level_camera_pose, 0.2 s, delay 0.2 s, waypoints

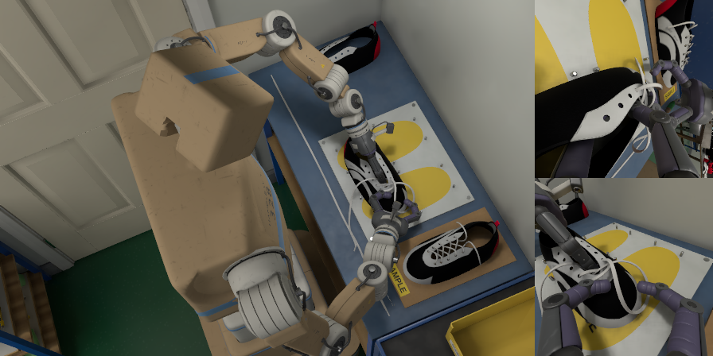R 147 1616 666, 29 46 84, 92 13 -38, 33, tips 0 -25 130, 0 25 131. L 109 1620 721, 37 70 -61, 8 -68 -73, 0, tips 0 3 147, 0 -8 148. Base. Camera 1660, -11 90 41, 99 12 0
R537904417529546584592513462033t500500500i500500500 L527905430537570439508432427000t500500500i500500500 B500500500

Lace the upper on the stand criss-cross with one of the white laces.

R537904417529546584592513462034t500499500 L526904431534572439510433427000t500488494i500518491 B501500500
